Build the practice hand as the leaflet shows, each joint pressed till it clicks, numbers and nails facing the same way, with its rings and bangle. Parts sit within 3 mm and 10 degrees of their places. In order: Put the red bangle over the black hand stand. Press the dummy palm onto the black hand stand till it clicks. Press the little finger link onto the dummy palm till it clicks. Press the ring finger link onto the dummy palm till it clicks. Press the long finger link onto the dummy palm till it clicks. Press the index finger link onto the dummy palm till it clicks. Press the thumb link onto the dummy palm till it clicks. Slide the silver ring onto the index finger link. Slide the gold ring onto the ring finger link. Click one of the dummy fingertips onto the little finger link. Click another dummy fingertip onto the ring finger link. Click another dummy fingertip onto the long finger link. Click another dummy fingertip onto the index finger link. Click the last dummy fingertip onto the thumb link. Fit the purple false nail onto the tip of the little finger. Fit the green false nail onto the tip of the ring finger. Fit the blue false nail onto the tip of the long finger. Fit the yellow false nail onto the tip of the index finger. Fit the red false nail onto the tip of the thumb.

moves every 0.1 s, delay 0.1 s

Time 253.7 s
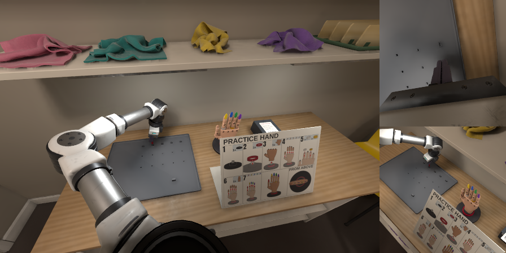C542 R444646382466594495486500599001e427570305

R521476499500527502500
R527479498500533502500
R531484498501537502500
R533486499502538501500
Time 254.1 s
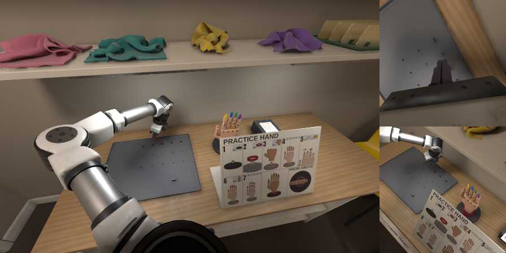C542 R452638382464593508521500598001e426563302

R535486498502538501500
R535487498502537502500
R536487498502537501500
R536488498502538501500
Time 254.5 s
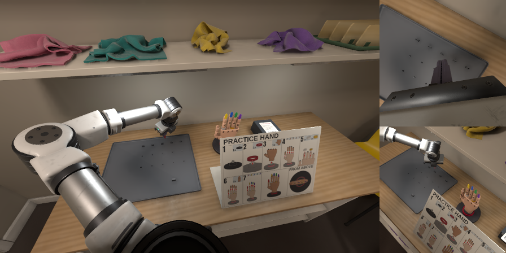C542 R466631381472592528570499572001e424559298

R536487497502538501500
R537487496502537501500
R537487496502537501500
R537488496502538501500
